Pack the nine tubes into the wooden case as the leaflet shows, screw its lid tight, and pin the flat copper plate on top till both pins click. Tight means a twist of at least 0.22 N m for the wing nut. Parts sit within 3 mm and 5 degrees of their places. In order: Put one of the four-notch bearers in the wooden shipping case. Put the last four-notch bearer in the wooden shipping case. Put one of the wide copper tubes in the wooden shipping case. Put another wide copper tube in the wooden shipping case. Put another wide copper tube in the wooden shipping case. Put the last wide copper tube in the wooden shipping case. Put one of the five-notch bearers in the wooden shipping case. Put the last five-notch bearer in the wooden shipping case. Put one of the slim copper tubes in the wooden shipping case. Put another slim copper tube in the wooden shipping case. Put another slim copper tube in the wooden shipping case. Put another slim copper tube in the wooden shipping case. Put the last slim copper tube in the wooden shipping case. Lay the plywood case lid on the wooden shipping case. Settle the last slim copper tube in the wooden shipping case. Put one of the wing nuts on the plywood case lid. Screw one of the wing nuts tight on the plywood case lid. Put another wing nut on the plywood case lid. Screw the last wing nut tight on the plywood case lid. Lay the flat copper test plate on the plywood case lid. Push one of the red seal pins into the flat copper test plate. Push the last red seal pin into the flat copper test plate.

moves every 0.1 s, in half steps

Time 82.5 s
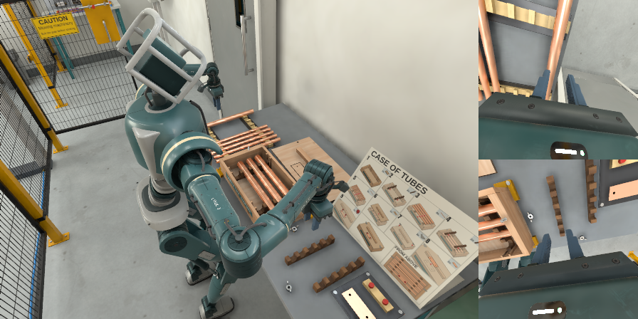C540 R537689390500600500542500409030e485636336 L449706602500600500456500590033e378639583

L513514499
L529532500
L541556501498500499500
L545570503
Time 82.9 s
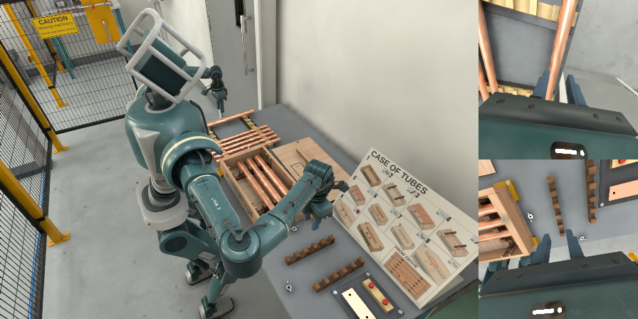C540 R537689390500600500542500409030e485636336 L454713602500600500456500590033e384642585

L529574500e542522508
L512564499e523510504
L503546499501502498500
L500530500
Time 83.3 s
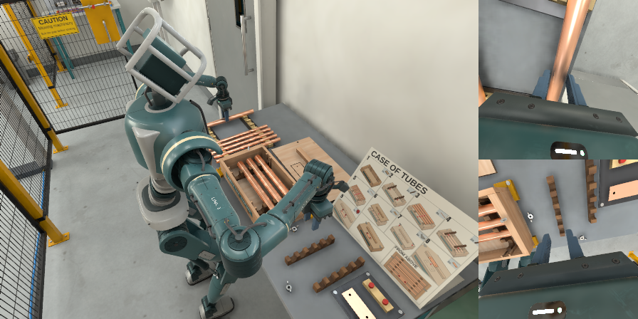C540 R537689390500600500542500409030e485635336 L458727602500600499456501590033e391645586

L500514500
hold
hold
L500500500500500500485
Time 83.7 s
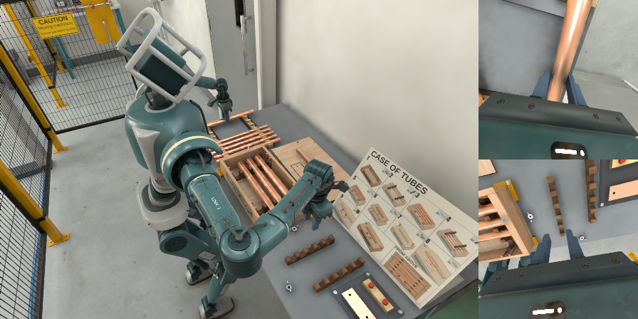C540 R537689390500600500542500409030e485635336 L458729602500600500457501590033e391646586

hold
hold
hold
L498496499
L498480499
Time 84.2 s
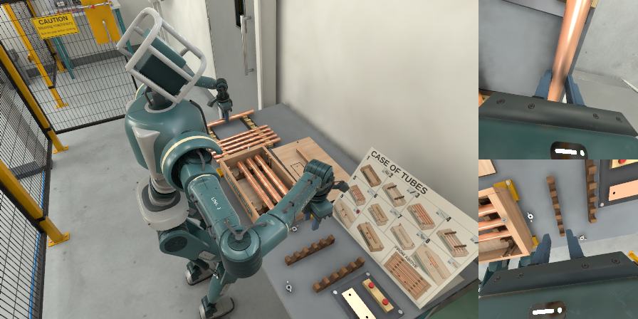C540 R537689390500600500542500409030e485635336 L458729602500600500457501590028e391646586

L500456500
L503426493500502500500
L505408480500506500500
L508410453500514500500
